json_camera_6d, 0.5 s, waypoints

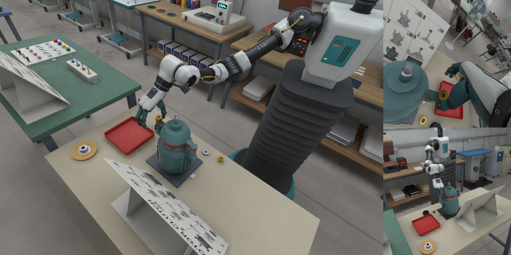R -155 -28 778, -8 70 71, -76 41 -50, 74, tips 17 -1 124, 24 88 125, 6 89 125, -10 40 66, -21 39 60. Base. Camera 770, 8 -70 -71
{"arm": {"position": [-0.155, -0.028, 0.778], "rotation": [0.639, 0.585, -0.499, -0.764, 0.412, -0.496], "gripper": 0.074, "thumb": [0.017, -0.001, 0.124], "index": [0.024, 0.088, 0.125], "middle": [0.006, 0.089, 0.125], "ring": [-0.010, 0.040, 0.066], "little": [-0.021, 0.039, 0.060]}, "base": [0.000, 0.000, 0.000]}

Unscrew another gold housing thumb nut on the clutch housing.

{"arm": {"position": [-0.146, -0.033, 0.783], "rotation": [0.641, 0.585, -0.498, -0.763, 0.413, -0.497], "gripper": 0.068, "thumb": [0.013, 0.003, 0.125], "index": [0.024, 0.085, 0.125], "middle": [0.007, 0.086, 0.125], "ring": [-0.010, 0.040, 0.066], "little": [-0.021, 0.039, 0.060]}, "base": [0.000, 0.000, 0.000]}
